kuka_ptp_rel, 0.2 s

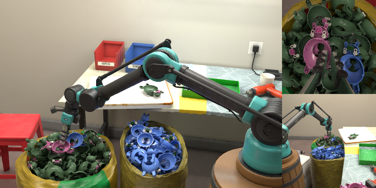R joints 18 75 125 9 77 -16, 1089 -281 582, 26 7 -96, -3 -100 -9, 8. Camera 462 1067 1540, 17 -88 -44, -98 -19 2

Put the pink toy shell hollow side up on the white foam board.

PTP_REL {A1 -0.05, A2 -2.36, A3 -1.30, A4 -0.01, A5 0.00, A6 0.05}
GRIP(0.0)
